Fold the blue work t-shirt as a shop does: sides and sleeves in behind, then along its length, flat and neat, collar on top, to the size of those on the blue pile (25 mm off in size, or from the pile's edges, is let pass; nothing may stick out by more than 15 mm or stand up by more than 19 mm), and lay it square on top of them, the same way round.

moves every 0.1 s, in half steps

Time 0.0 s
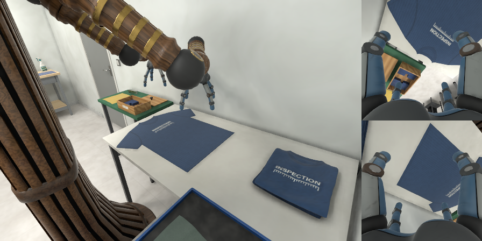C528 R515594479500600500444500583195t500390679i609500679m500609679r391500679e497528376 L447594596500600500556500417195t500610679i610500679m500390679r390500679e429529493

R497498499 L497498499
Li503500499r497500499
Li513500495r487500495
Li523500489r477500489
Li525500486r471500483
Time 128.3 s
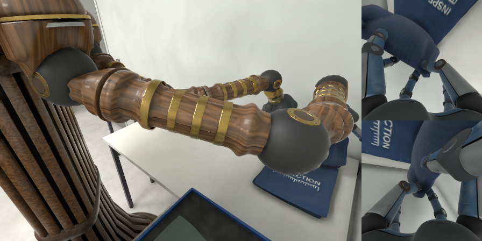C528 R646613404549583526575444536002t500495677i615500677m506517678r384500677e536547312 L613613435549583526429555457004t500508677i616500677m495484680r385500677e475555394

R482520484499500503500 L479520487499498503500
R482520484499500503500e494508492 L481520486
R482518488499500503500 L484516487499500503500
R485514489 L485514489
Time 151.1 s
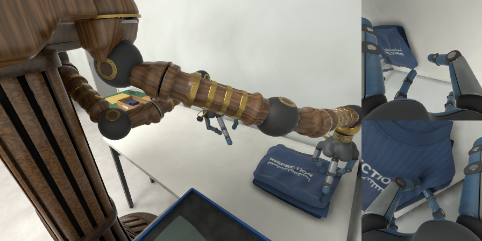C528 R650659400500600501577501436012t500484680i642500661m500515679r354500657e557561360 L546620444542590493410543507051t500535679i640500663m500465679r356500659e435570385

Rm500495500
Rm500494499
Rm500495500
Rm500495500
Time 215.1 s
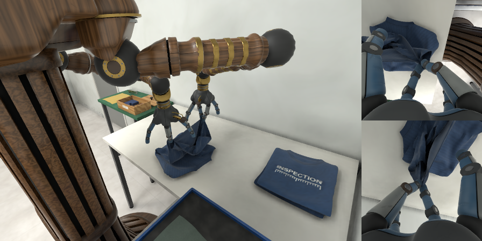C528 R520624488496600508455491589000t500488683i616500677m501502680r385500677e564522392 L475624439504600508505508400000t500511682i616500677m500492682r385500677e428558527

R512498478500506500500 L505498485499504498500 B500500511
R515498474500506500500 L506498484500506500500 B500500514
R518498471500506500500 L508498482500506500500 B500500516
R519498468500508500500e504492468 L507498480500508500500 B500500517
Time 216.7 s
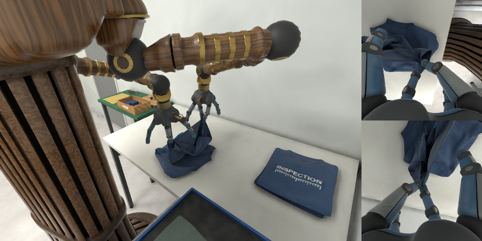C528 R521624486496600507456492589000t500489683i616500677m501503680r385500677e569517395 L475624438505600508504507400000t500511682i616500677m500492682r385500677e415556519

R520498466500508500500 L508498477500508500500 B500500519
R519498468499508498500 L506498478500508500500 B500500517
R516498472499506498500 L506498482500506500500 B500500516
R513498475500506500500e500496470 L505498485500504500500 B500500514
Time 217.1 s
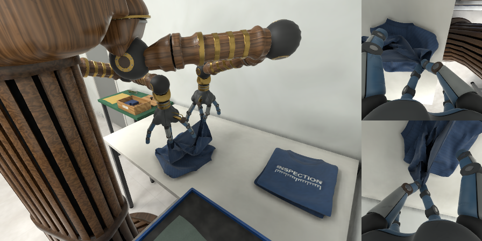C528 R521624486496600508456492589000t500489683i616500677m501503680r385500677e569516395 L475624438504600508504508400000t500510682i616500677m500492682r385500677e412556517

R510498478e499494477 L505500485499504498500e510494494 B500500511
R510498483500504500500e500496480 L504498488499504498500e508494494 B500500509
R507498486 L501498491 B500500507
R502498490 L498500494500502500500 B500500504
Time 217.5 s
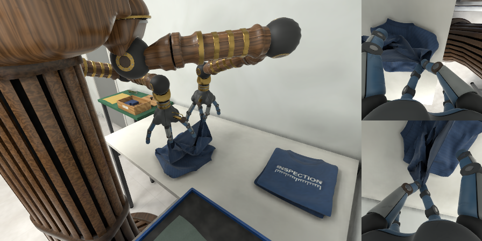C528 R521624487496600508456491589000t500489683i616500677m501502680r385500677e569515395 L475624438505600508504507400000t500510682i616500677m500492682r385500677e411555517

L498498496
hold
hold
hold
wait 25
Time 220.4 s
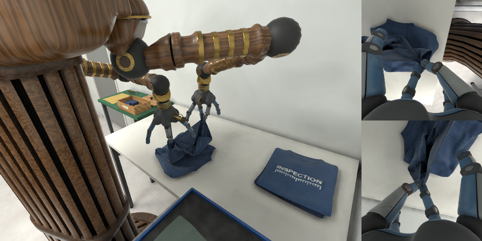C528 R521624486496600508456491589000t500489683i616500677m501502680r385500677e569515395 L475624438505600507504507400000t500511682i616500677m500492682r385500677e411555517

R490488506 L488488507
R480478515499502498500 L479478517
R472472522 L473472524
R470470526 L470470528
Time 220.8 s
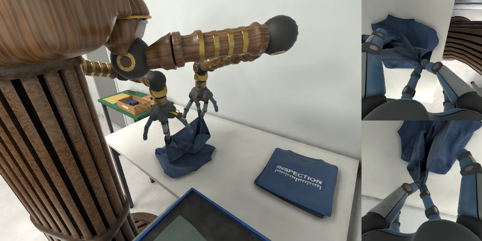C528 R517619490497600508457492590000t500489683i616500677m501502680r385500677e569513400 L471619442505600507504507400000t500511682i616500677m500492682r385500677e407554520

R468468528497500499500 L467468529e468486528
R465466530 L465466530499498498500e463482531
R462466533 L461466536e456482534
R459468537500502500500 L458468539e453486533
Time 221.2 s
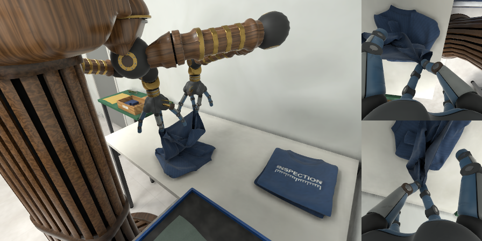C528 R510612498497600507457493590000t500489683i616500677m501502680r385500677e568510410 L464612450507600507505507400000t500511682i616500677m500492682r385500677e399551527

R453468543 L454470541498498501500e447488533
R449468545500502500500 L451470544e437486537
R447470548500504500500 L447470550497496499500e425488538
R444470552502504499500 L442472553497496499500e416488537
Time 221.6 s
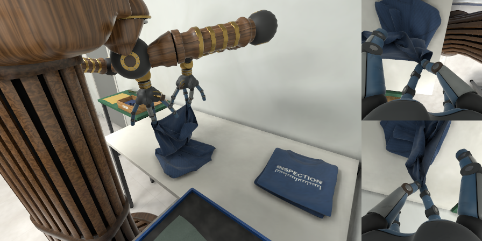C528 R499606508497600507459493591000t500489683i616500677m501502680r385500677e565508424 L453606461508600505507504400000t500511682i616500677m500492682r385500677e384548535

R438472554503504501500 L438474554497494499500
R436476555503504501500e471494577 L437476557497492499500
R436484559503504501500 L438484559498492501500
R436492559503506501500 L436494559501492502500
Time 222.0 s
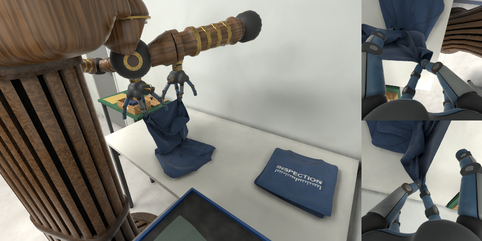C528 R488602520497600508462492592000t500489683i616500677m501502680r385500677e559507440 L442602472509600503511502401000t500511682i616500677m500492682r385500677e363547542

R434502560503506501500 L433504563501490502500e392500512
R434510560502506499500 L431510563498490501500e381500506
R432518561502506499500 L429518564498488501500e378504499
R432524561503506501500 L429524564499486503500
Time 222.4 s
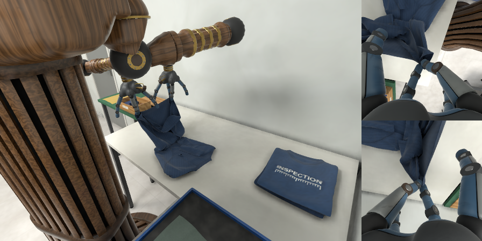C528 R472605536497600509467491594000t500489683i616500677m501502680r385500677e550511458 L425605488508600503521501402000t500511682i616500677m500492682r385500677e338548544

R434526560503506501500e445524575 L431528563499486503500
R436530559503508501500 L434530560499484503500
R438532559504508500500 L437534557499482503500e398510473
R440538553504506500500 L441538555499482503500e407508469
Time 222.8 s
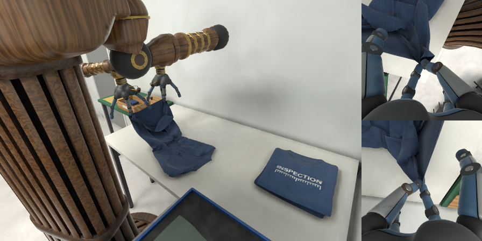C528 R458612549497599510472490595000t500489683i616500677m501502680r385500677e538516474 L411612502506600502533500405000t500510682i616500677m500492682r385500677e314551539

R444546552504506500500 L444546554499480503500e412518465
R447554550504508500500 L447554550498478501500e421522461
R448558548504508500500 L448558548498476501500e429522460
R451560544505506502500 L450560547501476502500e441522462
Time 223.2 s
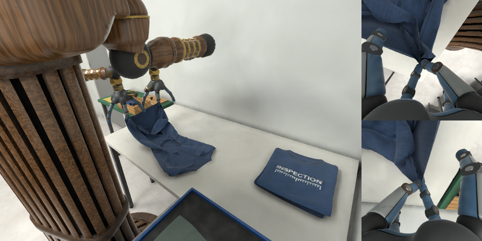C528 R446625561498599511477489597000t500489683i616500677m501502680r385500677e525525485 L399625514505600501548499412000t500510682i616500677m501492682r385500677e295555531

R455560543505506502500 L453560543501478502500e452522464
R459560541504506500500 L457560542499478503500e455522465
R458558539504506500500 L458558539499480503500e463522468
R461556536504504500500 L462556538501482502500e468520470
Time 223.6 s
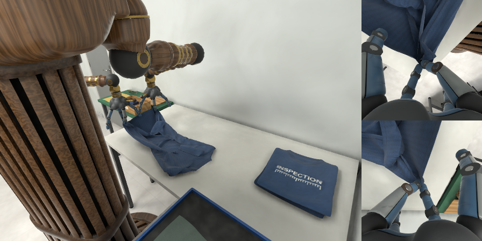C528 R438637570498599513481487597000t500489683i616500677m501502680r385500677e512534493 L391637523503600501560499420000t500510682i616500677m501492682r385500677e285560523

R465554534505504502500 L465554534501482502500e474518474
R468552533505504502500 L466552532501482502500
R471552529504504500500 L468550528501484502500
R470548528504504500500 L470548528501486502500
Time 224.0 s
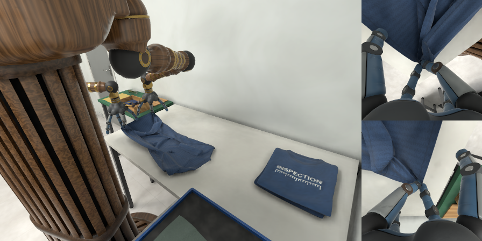C528 R429650578498599515484485598000t500489683i616500677m501502680r385500677e501543497 L382650531502600501571499430000t500510682i616500677m501492682r385500677e280564517

R473546524504504500500 L474546526500486500500
R477544523504504500500e450530510 L475544523500488500500e495514487
R480540519e452526509 L478540520501490502500
R481536517503502501500 L481536517501490502500
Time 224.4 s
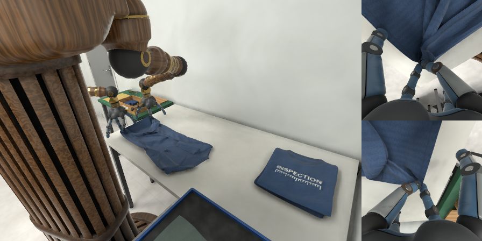C528 R424659583498599516486484598000t500489683i616500677m501502680r385500677e490550499 L377659536501600500576499436000t500510682i616500677m501492682r385500677e277568513

R485532515503502501500 L484532513501490502500
R488526512503502501500 L488526512501492502500
R493514505 L492514506
R497502499
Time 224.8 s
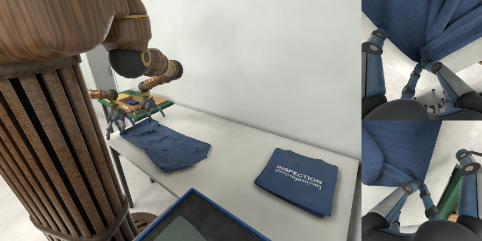C528 R421665586498599517488483598000t500489683i616500677m501502680r385500677e484554500 L374665539500600500580500440000t500510682i616500677m501492682r385500677e277570511

hold
hold
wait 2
R501498497 L502498499
R503498497 L504498498
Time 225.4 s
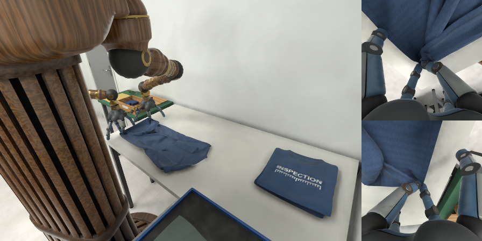C528 R421665586498599517488483598000t500488683i616500677m501502680r385500677e484554500 L374665539500600500580500440000t500510682i616500677m501492682r385500677e277570511

hold
Rt500534479
Rm499463473
hold
Rt500530482i503500499m499468478r497500499
Rt500512490i514500492m499489492r486500493
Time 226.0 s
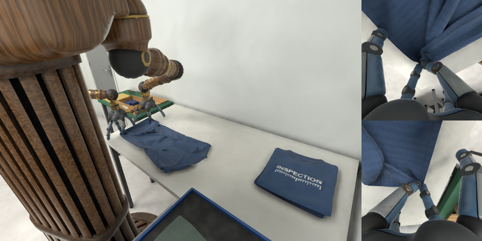C528 R421665586498599517488483598000t500489683i616500677m501502680r384500677e485554500 L374665539500600500580500440000t500510682i616500677m501492682r385500677e277570511

Rt500490495i517500491m499517498r480500489
Rt500482496i521500487m499527499r478500487
Rt500481497i519500487m498531498r482500487
Ri513500490m499522500r487500490
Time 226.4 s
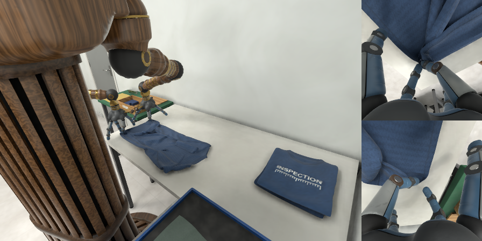C528 R421665586498599517488483598029t500474679i638500664m500522678r361500664e485554500 L375665539500600500580500440000t500510682i616500677m501492682r385500677e277570511

Rt500496500i508500493m500508501
hold
Rt500502500
Rt500501500i502500498
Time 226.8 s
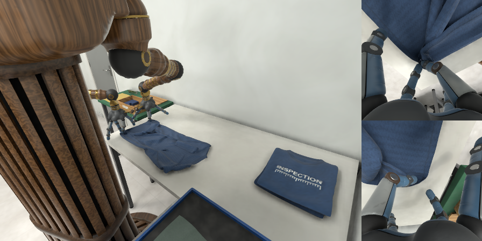C528 R421665586498599517488483598040t500470679i643500660m500530679r354500657e485554500 L374665539500600500580500440000t500510682i616500677m501492682r385500677e277570511

Ri503500497m500499500
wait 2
R501478497
R501458497497500499500i504500496
R501446497496500500500e499470509
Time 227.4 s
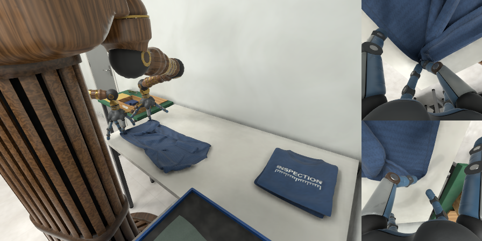C528 R421660586498599516488484598040t500470679i643500660m500530679r354500657e486552500 L375665539500600500580500440000t500510682i616500677m501492682r385500677e277570511

R505444496496502500500
R517448484493504499500
R530454468491508499500
R548462449490514502500e554478488
